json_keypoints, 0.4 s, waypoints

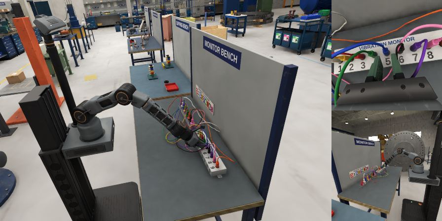R 705 -232 80, 71 -2 -70, -2 -100 1, 24. Base. Camera 387 -1137 853, 12 86 -49, 98 -18 -8
{"arm": {"points": [619.6, -230.4, 164.5, 705.1, -210.5, 79.8, 704.4, -254.3, 80.2]}, "base": [0.0, 0.0, 0.000]}

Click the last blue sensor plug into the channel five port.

{"arm": {"points": [594.0, -230.0, 219.2, 667.6, -191.3, 124.0, 666.8, -271.0, 124.3]}, "base": [0.2, 0.0, 0.000]}
